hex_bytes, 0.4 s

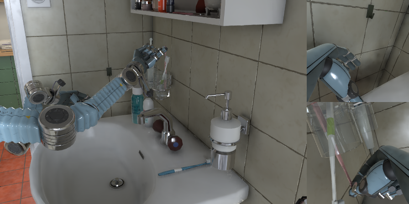R 37 185 1096, 83 -53 19, -18 8 98, 0, tips 17 72 126, 18 95 127, 7 69 66, -10 64 58, -22 62 51. L -278 442 1115, 72 69 -9, -7 -6 -100, 108, tips 16 -23 126, 25 -155 127, 7 -155 127, -11 -156 122, -28 -156 103. Camera 616, 0 35 94, 100 0 0

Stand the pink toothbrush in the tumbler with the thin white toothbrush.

85A7F97D37FF80B7FDFFF7FD7A18177F185D816800806805800800800800800800800800800800800800000800800800800800800800800800800800800800800800
